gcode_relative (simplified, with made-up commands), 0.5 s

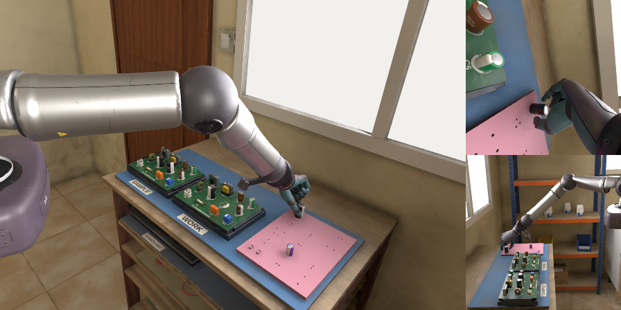R 775 57 853, 39 -33 -86, 64 76 0, 23, tips 15 20 124, 15 73 126, 6 43 74, -10 40 66, -21 39 60. Camera 215 -527 1407, 43 78 -45, 89 -46 6

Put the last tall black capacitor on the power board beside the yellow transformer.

G91 G1 X0.0 Y0.0 Z0.0 A0.0 B0.0 C0.0 S11.5
M100 (thumb) 0.2 8.8 0.7
M100 (index) 0.3 -10.4 0.5
